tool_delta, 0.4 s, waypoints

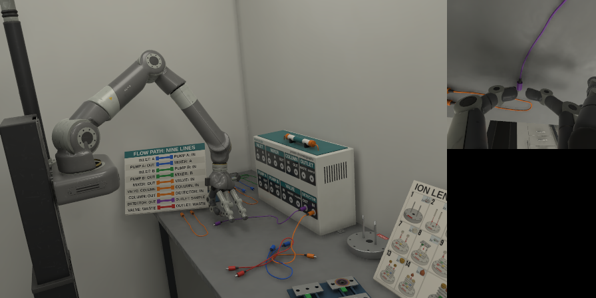R -84 648 1515, -10 98 -16, 57 -7 -82, 13, tips 0 -19 158, 30 124 157, 0 17 160, -30 125 157. Base. Camera 689, -3 25 97, 99 11 0

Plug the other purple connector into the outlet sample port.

R511498536501500505499t500500500i500501500m500500500r500500500 B500500500
